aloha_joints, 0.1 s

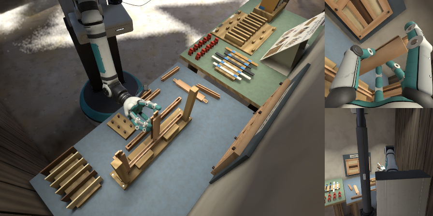R joints 5 48 104 150 63 -76, 807 44 236, 93 36 -3, 36 -93 0, 38, tips 0 -28 147, 89 -29 145, 16 21 147, -16 21 146, -91 -30 145. Torso joints 649. Base. Camera 1134 -108 934, -46 27 -85, 44 90 5
[0.092, 0.836, 1.811, 2.617, 1.102, -1.330, 0.24, 0.000, -0.028, 0.147, 0.089, -0.029, 0.145, 0.016, 0.021, 0.147, -0.016, 0.021, 0.146, -0.091, -0.030, 0.145, 0.649, 0.000, 0.000, 0.000]

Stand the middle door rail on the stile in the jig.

[0.095, 0.855, 1.799, 2.607, 1.109, -1.329, 0.15, 0.000, 0.002, 0.129, 0.090, -0.029, 0.145, 0.018, -0.001, 0.138, -0.018, -0.003, 0.136, -0.090, -0.029, 0.145, 0.649, 0.000, 0.000, 0.000]
